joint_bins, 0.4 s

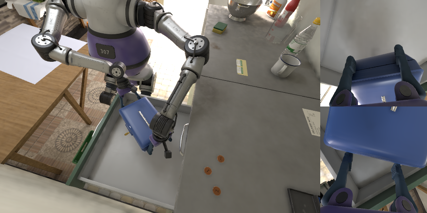R joints 79 -15 -105 82 -124 61 60, 387 229 122, 30 35 -89, 76 -66 0, 100. L joints 91 50 -114 68 100 -69 65, 568 437 125, -1 -1 -100, 76 -65 0, 100. Torso joints 133. Camera 802 478 790, -55 -12 -82, -26 97 3

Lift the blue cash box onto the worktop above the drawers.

150 152 144 184 105 133 148 255 166 152 128 170 127 99 157 255 125
